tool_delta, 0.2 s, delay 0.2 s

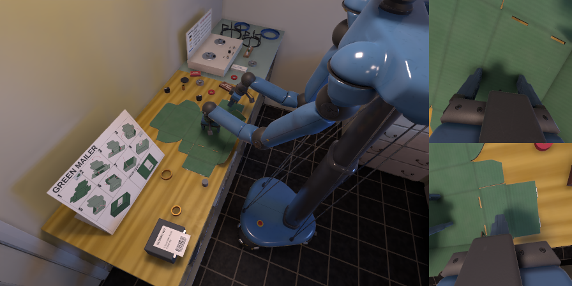R 122 926 1027, -35 93 14, 38 0 93, 0. L 9 985 879, 5 96 27, 98 0 -19, 79. Base. Camera 1003, 2 79 62, 100 -3 0

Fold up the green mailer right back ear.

R574525538499472501500 L496506512500500500502 B500500500
